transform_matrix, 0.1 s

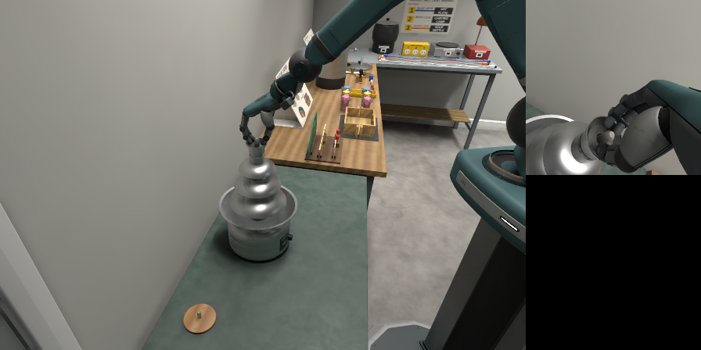R 559 -302 372, 1 0 -100, 84 -54 1, 20, tips 15 32 123, 24 67 125, 6 66 124. Base. Camera 653 494 785, -11 -83 -55, -99 14 -1
matrix: 0.541 0.841 0.008 0.559 0.841 -0.541 -0.004 -0.302 0.001 0.008 -1.000 0.372; gripper: 0.020; thumb: 0.015 0.032 0.123; index: 0.024 0.067 0.125; middle: 0.006 0.066 0.124
base: 0.000 0.000 0.000

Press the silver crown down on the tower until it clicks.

matrix: 0.548 0.837 -0.006 0.559 0.837 -0.548 0.007 -0.302 0.003 -0.009 -1.000 0.391; gripper: 0.096; thumb: 0.017 -0.016 0.120; index: 0.024 0.101 0.123; middle: 0.006 0.106 0.124
